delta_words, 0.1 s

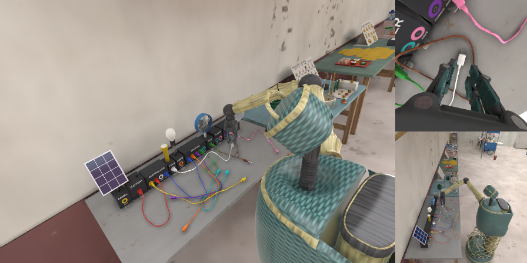R 113 909 1307, 1 100 0, 93 0 -36, 31. Base. Camera 976, -7 52 85, 99 14 0

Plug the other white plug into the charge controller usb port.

R left 1 near 3 tipaway 0
